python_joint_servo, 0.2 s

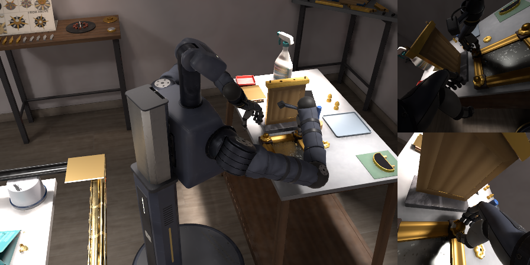R joints 59 21 -55 91 48 -75 18, 602 -22 803, 0 0 -100, 80 60 0, 26, tips 14 26 124, 21 67 125, 4 67 125, -12 68 122, -28 70 109. L joints 93 36 -94 138 53 -94 102, 407 80 854, 0 0 -100, -100 1 0, 58, tips 15 -10 124, 21 -84 126, 4 -83 125, -12 -84 122, -28 -86 109. Torso joints 556. Base. Camera -561 -975 1887, 44 67 -60, 83 -56 -2
right.servo_j([1.024, 0.366, -0.963, 1.583, 0.833, -1.306, 0.313])
right.gripper.move(0.026)
right.move_thumb(0.014, 0.026, 0.124)
right.move_index(0.021, 0.067, 0.125)
right.move_middle(0.004, 0.067, 0.125)
right.move_ring(-0.012, 0.068, 0.122)
right.move_little(-0.028, 0.070, 0.109)
left.servo_j([1.620, 0.626, -1.648, 2.412, 0.930, -1.645, 1.774])
left.gripper.move(0.058)
left.move_thumb(0.015, -0.010, 0.124)
left.move_index(0.021, -0.084, 0.126)
left.move_middle(0.004, -0.083, 0.125)
left.move_ring(-0.012, -0.084, 0.122)
left.move_little(-0.028, -0.086, 0.109)
torso.move(0.556)
base.move(0.000, 0.000, 0.000)

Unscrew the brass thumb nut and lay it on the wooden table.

right.servo_j([1.007, 0.288, -0.987, 1.630, 0.528, -1.514, 0.804])
right.gripper.move(0.017)
right.move_thumb(0.015, 0.035, 0.122)
right.move_index(0.021, 0.063, 0.124)
right.move_middle(0.004, 0.065, 0.124)
right.move_ring(-0.012, 0.066, 0.122)
right.move_little(-0.028, 0.068, 0.109)
left.servo_j([1.620, 0.627, -1.648, 2.412, 0.929, -1.645, 1.774])
